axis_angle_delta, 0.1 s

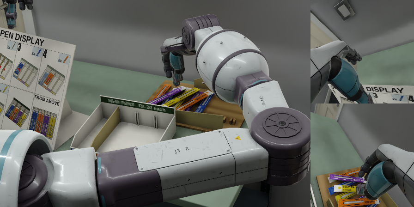R 763 -438 124, 15 9 -98, 91 38 18, 20, tips 21 38 153, 30 78 154, 6 79 154. L 783 6 321, 0 0 -100, -100 0 0, 119, tips 22 14 152, 30 -130 154, 6 -130 154. Base. Camera -589 -543 852, 85 10 -52, 9 -99 -5

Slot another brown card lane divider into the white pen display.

right position: 3.5 -4.4 -0.2; rotation: -0.02 -0.16 -0.99 12.7; thumb: 0.0 0.0 0.0; index: 0.0 0.0 0.0; middle: 0.0 0.0 0.0
left position: 0.0 0.0 0.0
base: 0.0 0.0 0.0
